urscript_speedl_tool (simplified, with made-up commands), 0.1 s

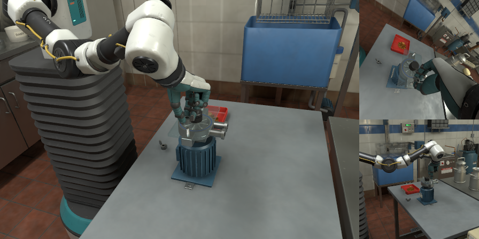R -4 328 537, 0 100 1, 64 0 77, 9, tips 16 35 124, 24 58 125, 7 60 126, -10 43 56, -22 42 51. Base. Camera 552, -3 53 85, 100 6 0

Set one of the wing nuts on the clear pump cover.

speedl(in_tool([-0.002, -0.004, 0.018, 0.00, 0.00, 0.00]), a=5)
rq_move(255)
set_thumb([-0.005, -0.027, 0.009])
set_index([0.000, 0.000, 0.000])
set_middle([-0.004, 0.010, 0.005])
set_ring([0.000, 0.000, 0.000])
set_little([0.000, 0.000, 0.000])
set_base([0.000, 0.000, 0.00])
